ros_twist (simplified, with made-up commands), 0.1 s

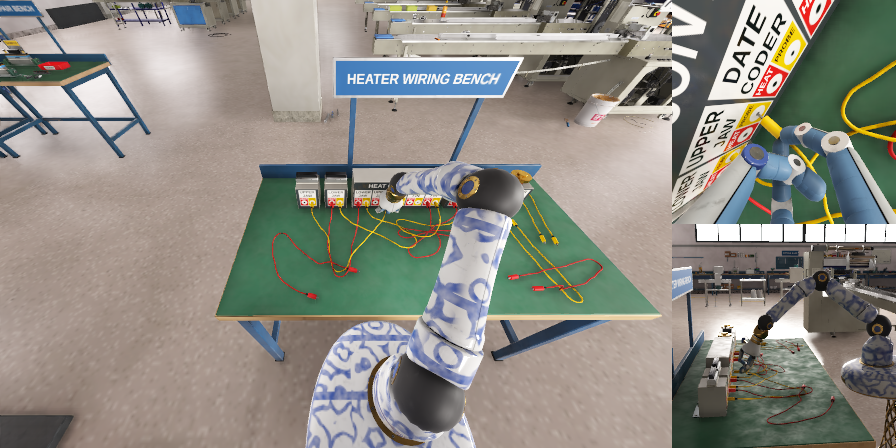R 689 -57 47, 47 -1 -88, -88 -3 -47, 13, tips 0 27 100, 6 1 142, -10 2 145. Base. Head 0 49. Camera 18 151 711, 66 0 -75, 0 -100 0

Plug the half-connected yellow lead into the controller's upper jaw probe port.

twist: {linear: {x: 0.008, y: 0.005, z: 0.006}, angular: {x: 0.00, y: 0.00, z: 0.00}}
gripper: {position: 0.000}
thumb: {thumb_x: 0.000, thumb_y: 0.000, thumb_z: 0.000}
index: {index_x: 0.000, index_y: 0.000, index_z: 0.000}
middle: {middle_x: 0.000, middle_y: 0.000, middle_z: 0.000}
cmd_vel: {linear: {x: 0.000, y: 0.000}, angular: {z: 0.00}}
head: {pan: 0.00, tilt: 0.00}
